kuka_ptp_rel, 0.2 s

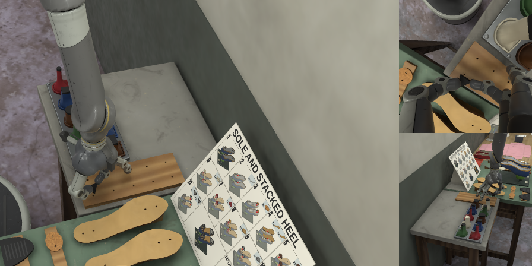R joints 26 64 -12 97 23 25 -109, 493 -310 50, 0 -1 -100, 72 69 0, 17, tips 0 -22 158, 30 98 175, 0 19 160, -30 103 173. Torso joints 962. Base. Camera 401 -1342 1437, 22 64 -74, 97 -20 12

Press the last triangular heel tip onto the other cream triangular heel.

PTP_REL {A1 -0.14, A2 -0.63, A3 -0.06, A4 0.51, A5 -0.22, A6 0.11, A7 -0.08}
GRIP(2.5)
SET_index({index_x 0.0, index_y -2.6, index_z 0.9})
SET_ring({ring_x 0.0, ring_y -2.7, ring_z 1.6})
